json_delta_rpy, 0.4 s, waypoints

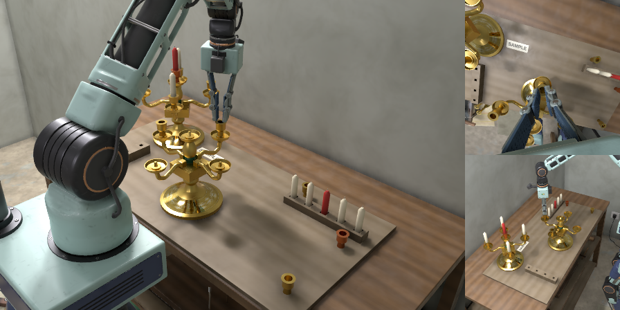R 544 220 1041, -3 0 -100, 51 -86 -1, 14. Base. Camera -275 -616 1613, 62 60 -51, 70 -71 1

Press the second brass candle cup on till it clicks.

{"arm": {"position": {"x": 1.0, "y": -0.1, "z": -10.1}, "rotation": {"roll": -0.1, "pitch": 0.0, "yaw": 0.0}}, "base": {"forward": 0.1, "left": 0.1, "turn_left": 0.0}}
